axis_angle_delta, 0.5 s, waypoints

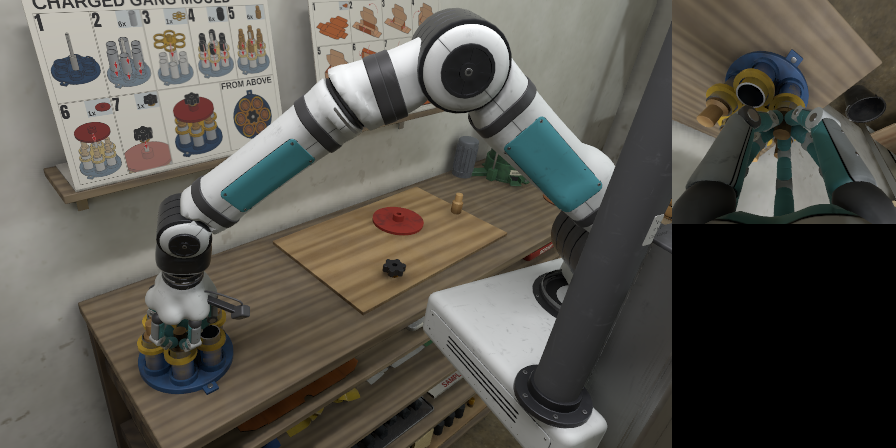R 352 563 112, 23 7 -97, 6 99 8, 16, tips 0 -16 147, 15 -4 147, 9 13 146, -10 14 148, -17 -5 148. Base. Camera -305 629 723, 76 -40 -52, -42 -90 7

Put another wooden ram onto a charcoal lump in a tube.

position: 0.1 0.0 0.0; rotation: -0.98 0.02 -0.21 0.1; gripper: 2.0; thumb: 0.0 -0.2 0.0; index: 0.2 -0.1 0.0; middle: 0.1 0.2 0.0; ring: -0.1 0.1 0.0; little: -0.2 -0.1 0.0
base: 0.0 0.0 0.0
